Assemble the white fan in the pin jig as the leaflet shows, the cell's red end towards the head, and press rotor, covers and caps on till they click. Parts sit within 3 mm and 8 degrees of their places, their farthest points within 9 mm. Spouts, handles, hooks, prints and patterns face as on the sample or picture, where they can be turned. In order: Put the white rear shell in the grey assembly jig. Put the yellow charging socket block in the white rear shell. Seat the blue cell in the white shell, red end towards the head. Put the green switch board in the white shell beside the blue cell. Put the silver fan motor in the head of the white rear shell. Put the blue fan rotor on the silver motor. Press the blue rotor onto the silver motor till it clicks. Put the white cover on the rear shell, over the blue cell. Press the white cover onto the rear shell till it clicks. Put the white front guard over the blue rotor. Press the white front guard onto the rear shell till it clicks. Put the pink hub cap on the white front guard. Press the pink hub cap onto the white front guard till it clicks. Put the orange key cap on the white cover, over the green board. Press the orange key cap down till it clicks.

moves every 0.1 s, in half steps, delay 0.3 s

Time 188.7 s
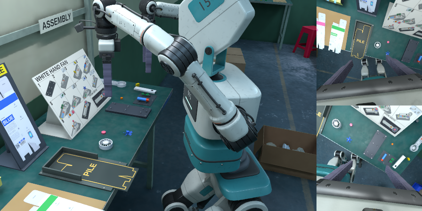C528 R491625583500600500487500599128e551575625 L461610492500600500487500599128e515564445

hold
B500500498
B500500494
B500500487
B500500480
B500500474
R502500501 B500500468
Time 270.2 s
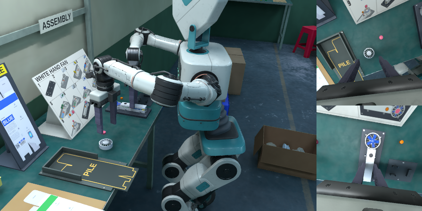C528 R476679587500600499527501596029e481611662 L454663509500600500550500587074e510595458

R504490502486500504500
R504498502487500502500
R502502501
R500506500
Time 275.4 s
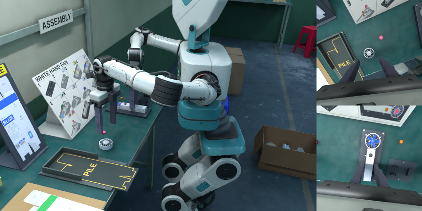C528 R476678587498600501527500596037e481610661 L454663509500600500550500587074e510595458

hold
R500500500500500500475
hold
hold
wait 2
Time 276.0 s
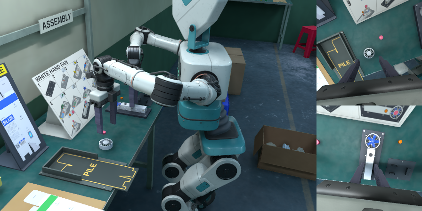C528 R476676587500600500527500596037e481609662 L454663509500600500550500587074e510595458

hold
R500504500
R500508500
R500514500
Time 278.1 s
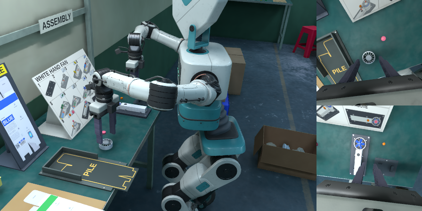C528 R476665604499600500527501596030e490605678 L453676511500600500550500587074e507600459

R504498607e576518566
R503498599
R501496591
R502498567
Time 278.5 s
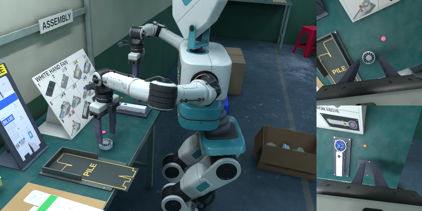C528 R477664628499600499527501596030e505609697 L453676511500600500550500587074e507599459

R501498541
R499500518
R500500504
R500500500
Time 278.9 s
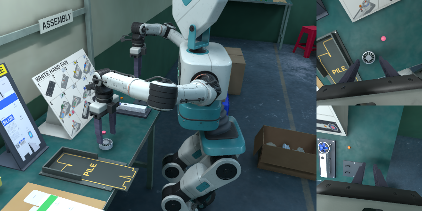C528 R477663647500600499527501596030e520613707 L453676511500600500550500587074e507600459

hold
L500502500
L497510501
L496518500
L496524500
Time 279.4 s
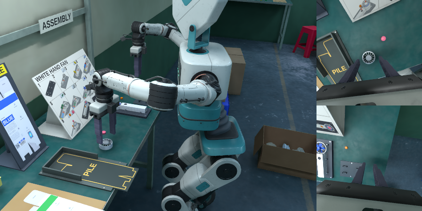C528 R477663650500600500527500596030e522614708 L453676511500600500550500587074e507600459

L496526500
L498524499
L500518500
L500510500
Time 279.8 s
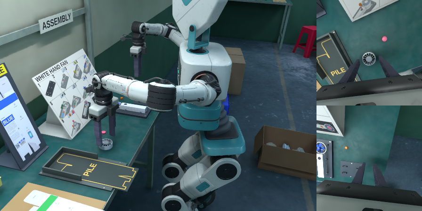C528 R477663649500600500527500596030e521614708 L453680511500600500550500587074e506601459

L500504500
hold
L500500500500500500477
hold
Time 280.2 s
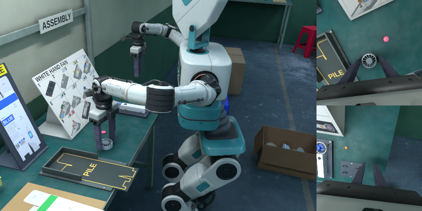C528 R477663649500600500527500596030e521614708 L452684511500600500550500587074e505602459

hold
hold
hold
hold
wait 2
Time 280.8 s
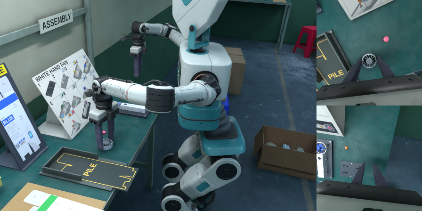C528 R477663649500600500527500596030e521614708 L452684511500600500550500587055e505602459

L500486500e504486502
L501468503
L500444516
L500428534
L500436564498502499500
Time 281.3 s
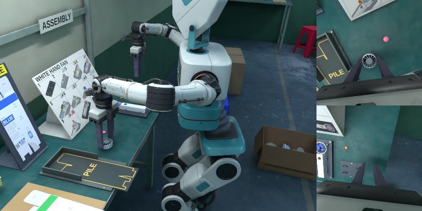C528 R477663649500600500527500596030e521614708 L452682511500600500550500587055e505601459

L502456590e461462556
L503478604500502500500e455466567
L501492607502504501500e455476571
L501502607e455484576
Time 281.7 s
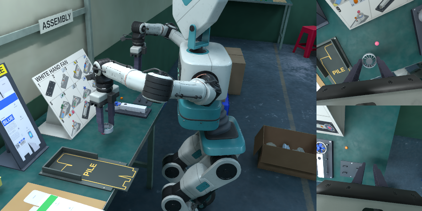C528 R477663649500600500527500596030e521614708 L452668521500600499550500586055e503595464

L502502610503502499500e457488579
L502500610502504501500e462492584
L503500608e466494588
L501500607502502501500e470498589
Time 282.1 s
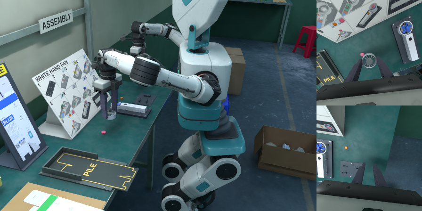C528 R477663649500600500527500596030e521614708 L453666545500600499552501585055e492589480

L500500609502504501500e475502593
L503504608e480506596
L503506604e486510593
L501514587e492514578
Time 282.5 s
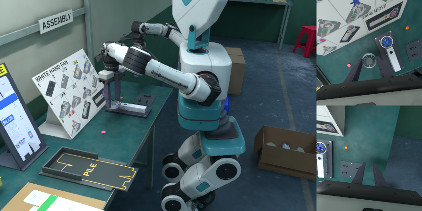C528 R477663649500600500527500596030e521614708 L453666570500600499554500584055e485588500

L500522564502502501500e494516558
L499524531e496514529
L500522509
L500514500
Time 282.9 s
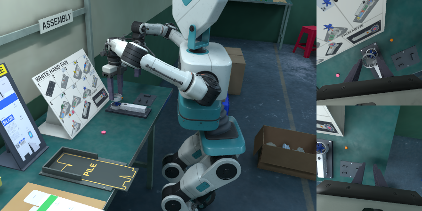C528 R477663650500600500527500596030e521614708 L454669591500600499555501584055e481590520

hold
hold
L499506497
L497512496
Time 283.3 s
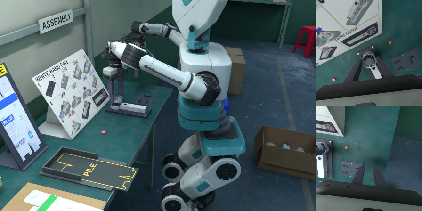C528 R477663649500600500527500596030e521614708 L454673593500600500555500583055e480592524

L499516497
L500516500
L500512500
L500510500
L500508500
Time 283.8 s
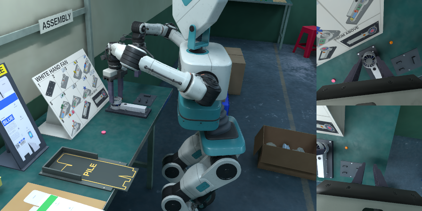C528 R477663649500600500527500596030e521614708 L453675593500600500555500583055e480593524

hold
L500502500
hold
hold
